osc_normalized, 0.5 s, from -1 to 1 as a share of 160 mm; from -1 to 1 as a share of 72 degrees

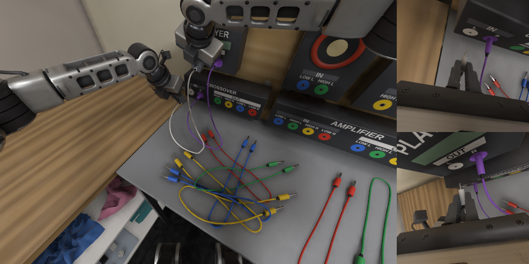R 585 2 1019, 55 4 -83, -47 -82 -34, 10. L 589 67 888, 33 -36 -87, -49 -86 17, 10. Base. Head 0 49. Camera 118 0 1243, 66 0 -75, 0 -100 0

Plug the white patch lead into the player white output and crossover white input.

[0.000, 0.000, 0.000, 0.000, 0.000, 0.000, 1.00, 0.002, -0.004, 0.004, 0.000, 0.000, 0.000, 1.00, 0.000, 0.000, 0.000, 0.000, 0.000]
